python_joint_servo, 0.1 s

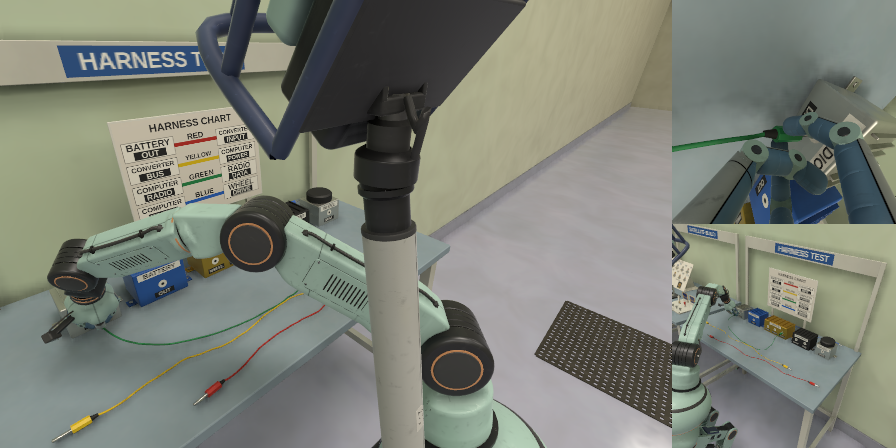R joints -39 46 57 -33 51 58, 608 395 48, 48 -3 -88, 88 -7 48, 19, tips 0 28 102, 12 1 141, -13 2 143. Torso joints 177. Base. Camera -201 460 638, 61 -64 -46, -71 -70 2
arm.servo_j([-0.678, 0.803, 0.989, -0.571, 0.886, 1.017])
arm.gripper.move(0.019)
arm.move_thumb(0.000, 0.028, 0.102)
arm.move_index(0.012, 0.001, 0.141)
arm.move_middle(-0.013, 0.002, 0.143)
torso.move(0.177)
base.move(0.000, 0.000, 0.000)

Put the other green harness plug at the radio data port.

arm.servo_j([-0.667, 0.834, 0.925, -0.554, 0.905, 0.985])
arm.gripper.move(0.005)
arm.move_index(-0.009, 0.000, 0.129)
arm.move_middle(0.009, -0.001, 0.130)
